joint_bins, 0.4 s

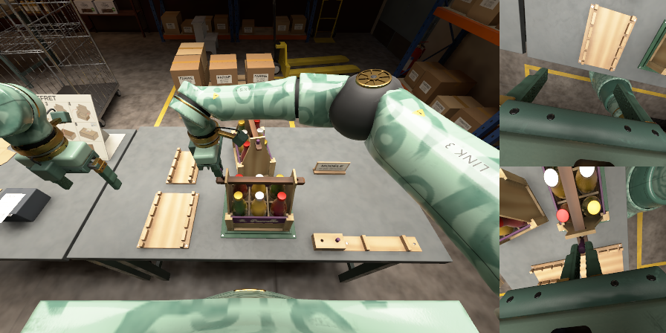R joints 92 -10 -103 68 -118 100 -42, 429 88 269, 0 -9 -100, -100 1 -1, 10. L joints 101 80 -105 120 120 -101 71, 358 381 310, 0 0 -100, 0 -100 0, 110. Torso joints 462. Base. Head 0 52. Camera 106 0 693, 62 0 -78, 0 -100 0

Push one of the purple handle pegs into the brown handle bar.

126 127 124 126 127 128 128 1 128 128 128 128 128 128 128 255 128 128 128 128 128 128
